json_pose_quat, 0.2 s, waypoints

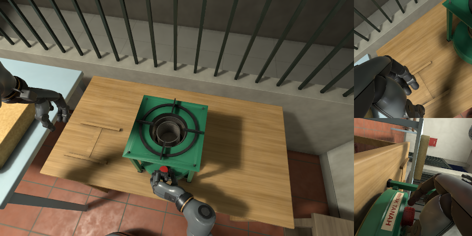R 531 -115 805, 82 36 -45, -31 93 17, 23, tips 17 19 123, 26 74 125, 6 44 69, -13 40 61. L 539 208 1029, -42 -10 -90, -90 -8 42, 29, tips 17 -24 124, 26 -69 125, 6 -69 125, -13 -40 66. Base. Camera 386 -204 1520, 47 12 -87, 27 -96 1
{"right": {"position": [0.531, -0.115, 0.805], "rotation": [0.500, -0.094, 0.847, 0.155], "gripper": 0.023, "thumb": [0.017, 0.019, 0.123], "index": [0.026, 0.074, 0.125], "middle": [0.006, 0.044, 0.069], "ring": [-0.013, 0.040, 0.061]}, "left": {"position": [0.539, 0.208, 1.029], "rotation": [0.179, 0.725, -0.653, -0.125], "gripper": 0.029, "thumb": [0.017, -0.024, 0.124], "index": [0.026, -0.069, 0.125], "middle": [0.006, -0.069, 0.125], "ring": [-0.013, -0.040, 0.066]}, "base": [0.000, 0.000, 0.000]}

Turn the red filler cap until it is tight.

{"right": {"position": [0.533, -0.120, 0.807], "rotation": [0.472, -0.201, 0.831, 0.215], "gripper": 0.022, "thumb": [0.017, 0.018, 0.124], "index": [0.026, 0.072, 0.125], "middle": [0.006, 0.044, 0.075], "ring": [-0.013, 0.040, 0.066]}, "left": {"position": [0.539, 0.209, 1.030], "rotation": [0.180, 0.725, -0.653, -0.125], "middle": [0.006, -0.070, 0.125]}, "base": [0.000, 0.000, 0.001]}
